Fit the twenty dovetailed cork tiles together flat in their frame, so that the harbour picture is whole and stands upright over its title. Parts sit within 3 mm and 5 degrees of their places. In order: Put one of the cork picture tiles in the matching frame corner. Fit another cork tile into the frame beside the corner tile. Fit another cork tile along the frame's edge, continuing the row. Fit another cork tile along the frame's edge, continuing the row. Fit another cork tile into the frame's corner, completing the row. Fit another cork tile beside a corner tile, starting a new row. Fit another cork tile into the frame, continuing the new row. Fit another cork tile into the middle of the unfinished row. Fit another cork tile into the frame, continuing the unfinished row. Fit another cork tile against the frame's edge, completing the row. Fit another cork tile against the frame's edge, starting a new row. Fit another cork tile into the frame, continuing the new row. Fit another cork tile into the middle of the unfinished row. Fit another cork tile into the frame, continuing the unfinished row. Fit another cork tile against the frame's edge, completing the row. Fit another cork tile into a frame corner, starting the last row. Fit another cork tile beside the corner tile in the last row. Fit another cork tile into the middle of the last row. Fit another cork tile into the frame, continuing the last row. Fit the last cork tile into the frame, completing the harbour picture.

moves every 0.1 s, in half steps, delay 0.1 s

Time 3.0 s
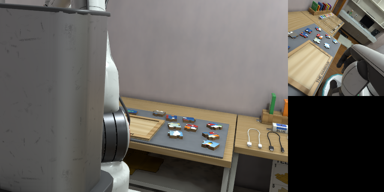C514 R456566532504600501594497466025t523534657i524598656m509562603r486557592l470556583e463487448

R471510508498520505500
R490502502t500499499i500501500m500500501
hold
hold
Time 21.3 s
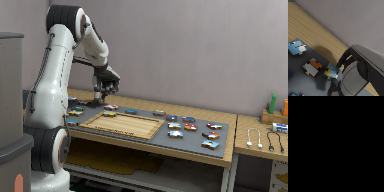C514 R457603617501600501523499597022t524537655i524598656m509561596r487557586l471557578e446510482

R546486429499504503500
R559492413499504503500m500501497r500501497l500501497
R565496406501504502500
R565498401501504502500m500502498r500502498l500501498
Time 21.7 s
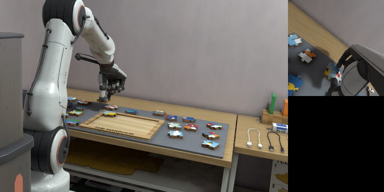C514 R468599600499600502527498596022t524537655i524598656m509562591r486558582l469558574e448503466

R563500402498504501500
R560504410496504502500m500502498r499502499l500501499
R554510421496504502500
R539514443498504501500
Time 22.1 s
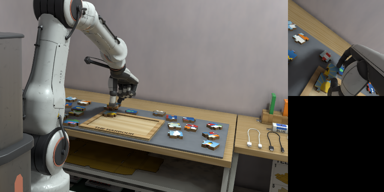C514 R480599582498600503529498596023t524537655i524598656m509564590r486560580l469559572e448500454

R525514461
R514508481
R504502494
hold
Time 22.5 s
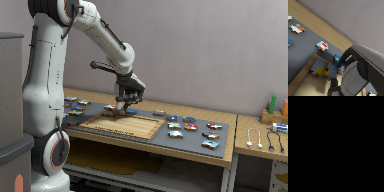C514 R486602574498600503531498595024t524537655i524598656m509564589r485560580l469560572e447499449

hold
R502504499497496499500
R502508499497494497500
R502510499499496498500
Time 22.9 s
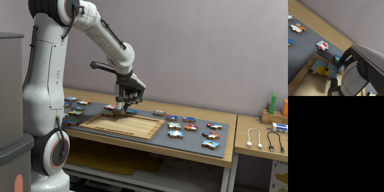C514 R486602574498600502530499595024t524537655i524598656m509564589r485560580l469560572e447499450

R503506501
R502504499
R500504500
R499502498
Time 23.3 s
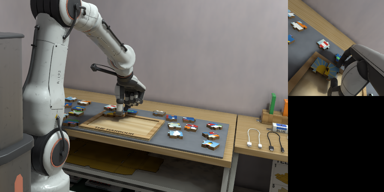C514 R486604574499600501528499596024t524537655i524598656m509564589r485560580l469560572e448499451

hold
hold
R501502497
R499508498
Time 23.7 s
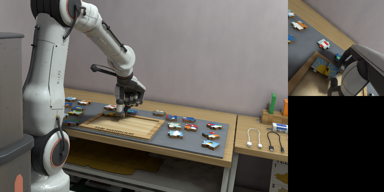C514 R486605574499600501528499596024t524537655i524598656m509564589r485560580l469560572e448499451

R499508498
R499506498t501511497i502490497r500501499
R501504497t500504499i500496499
Rt500499500i500501500r500499500
